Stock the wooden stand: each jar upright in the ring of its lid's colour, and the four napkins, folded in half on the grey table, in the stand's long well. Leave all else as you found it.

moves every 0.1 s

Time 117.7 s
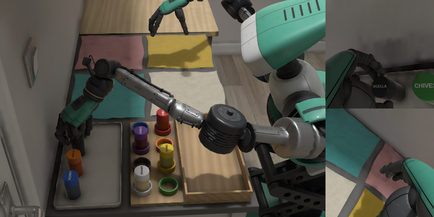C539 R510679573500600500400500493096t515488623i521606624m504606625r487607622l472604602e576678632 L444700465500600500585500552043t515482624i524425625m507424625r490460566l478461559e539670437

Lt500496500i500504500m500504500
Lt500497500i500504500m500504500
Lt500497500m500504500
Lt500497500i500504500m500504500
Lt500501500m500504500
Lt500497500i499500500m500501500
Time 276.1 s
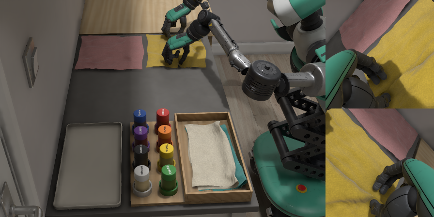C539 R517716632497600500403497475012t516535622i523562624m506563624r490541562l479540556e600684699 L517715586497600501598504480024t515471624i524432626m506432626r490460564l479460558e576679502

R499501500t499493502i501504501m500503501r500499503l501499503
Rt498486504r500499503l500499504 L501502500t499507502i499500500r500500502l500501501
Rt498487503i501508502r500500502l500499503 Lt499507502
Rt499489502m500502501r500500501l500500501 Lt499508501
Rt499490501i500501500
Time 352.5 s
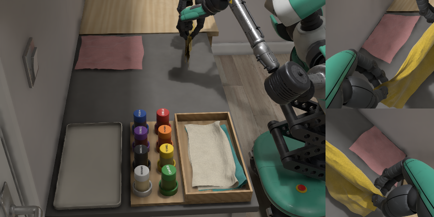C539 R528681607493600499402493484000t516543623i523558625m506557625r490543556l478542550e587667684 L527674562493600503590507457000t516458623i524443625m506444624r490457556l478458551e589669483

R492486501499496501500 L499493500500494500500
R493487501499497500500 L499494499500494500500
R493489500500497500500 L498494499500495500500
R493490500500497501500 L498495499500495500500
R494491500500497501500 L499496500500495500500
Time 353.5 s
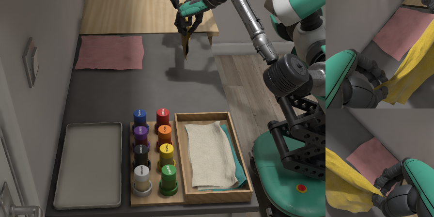C539 R522672607493600498404493475000t516543623i523558625m506557625r490543556l478542550e585665681 L525670561493600502596507472000t516458623i524443625m506444624r490457556l478458551e588665487

hold
hold
hold
L501500500
hold
hold
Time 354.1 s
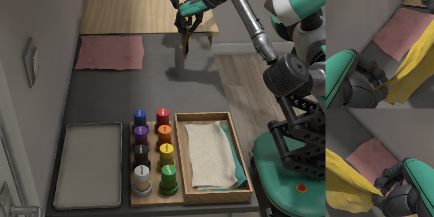C539 R522672607493600498404493475000t516543623i523558625m506557625r490543556l478542550e585665681 L525670561493600502596507472000t516458623i524443625m506444624r490457556l478458551e588665487

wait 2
B500501500
B500507500
B500518500
B500531500
B500543500
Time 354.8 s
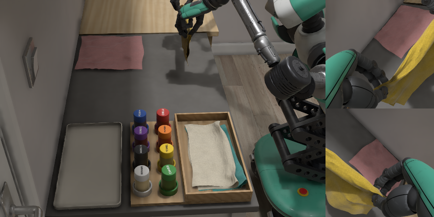C539 R522672601493600497403493475000t516543623i523558625m506557625r490543556l478542550e586665674 L526670555493600501596507472000t516458623i524443625m506444624r490457556l478458551e589665480

B500552500
B500559500
B500563500
B500565500
B500565500
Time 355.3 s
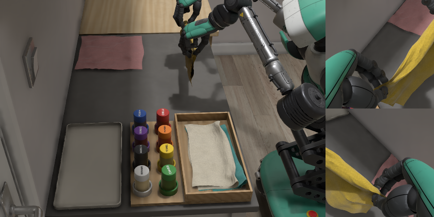C539 R524672568493600498404493475000t516543623i523558625m506557625r490543556l478542550e588665643 L528670523493600502596507472000t516458623i524443625m506444624r490457556l478458551e591665449

B500562500
B500557500
B500549501
B501540501
B501528500
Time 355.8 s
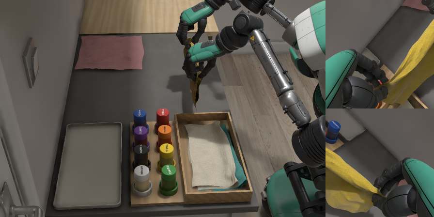C539 R526672539493600498404493475000t516543623i523558625m506557625r490543556l478542550e589665614 L530670494493600502596507472000t516458623i524443625m506444624r490457556l478458551e592665420

B500516500
hold
hold
hold
hold
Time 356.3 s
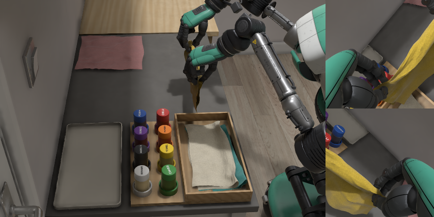C539 R526672536493600498404493475000t516543623i523558625m506557625r490543556l478542550e589665610 L530670491493600502596507472000t516458623i524443625m506444624r490457556l478458551e593665416

hold
hold
hold
hold
hold
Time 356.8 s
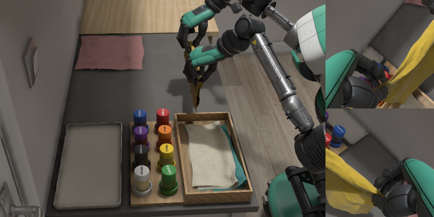C539 R526672536493600498404493475000t516543623i523558625m506557625r490543556l478542550e589665610 L530670490493600502596507472000t516458623i524443625m506444624r490457556l478458551e593665416

hold
hold
hold
hold
hold
R500500495 L500499495
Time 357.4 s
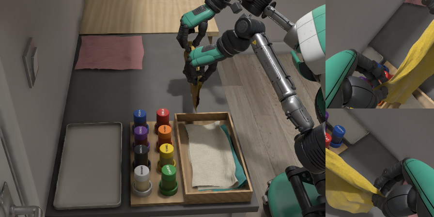C539 R526672535493600498404493475000t516543623i523558625m506557625r490543556l478542550e589665610 L530670490493600502596507472000t516458623i524443625m506444624r490457556l478458551e593665416

R499500489 L499500489
R498499484 L498500484
R498499482 L498500482
R498500482 L498500481500499500500
R498500480 L498500480
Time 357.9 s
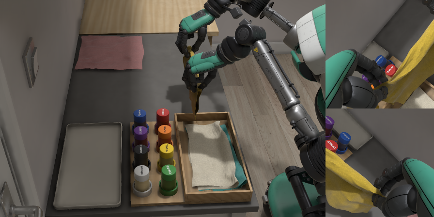C539 R525672527493600498404493475000t516543623i523558625m506557625r490543556l478542550e586663604 L529671481493600502596507473000t516458623i524443625m506444624r490457556l478458551e595667412

R497500478 L497500478
R497500476 L497500476
R497501475 L497501475
R497501475 L497501475e511502488
R497501474 L497501474e512503487
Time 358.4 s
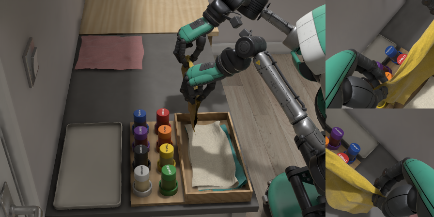C539 R523673514493600498404493475000t516543623i523558625m506557625r490543556l478542550e581661595 L527671468493600502596507473000t516458623i524443625m506444624r490457556l478458551e599669405

R497500474 L497501473500499500500
R496501473 L497502473
R496502473 L496502473
R496503474 L496502474
R496503475 L497503474
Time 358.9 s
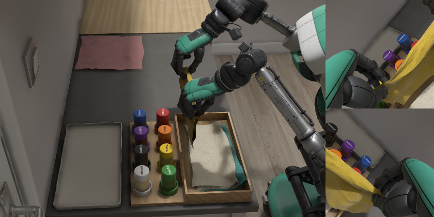C539 R521674499494600498404493475000t516543623i523558625m506557625r490543556l478542550e578659582 L525672454493600502596507474000t516458623i524443625m506444624r490457556l478458551e604673400

R497503476 L497504476
R497503477 L497504476
R497504479 L497504478
R497504480 L497504480
R497504482 L497504482499500500500
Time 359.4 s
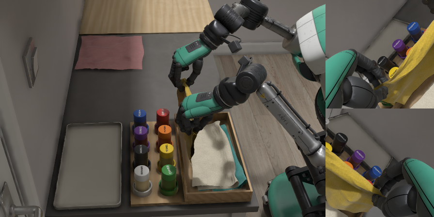C539 R519676488494600498404493475000t516543623i523558625m506557625r490543556l478542550e576658571 L523675442493600502596507474000t516458623i524443625m506444624r490457556l478458551e608676396

R497503483 L498503483
R498503486 L499503485
R499502488 L499502488
R499501493 L499501493
hold
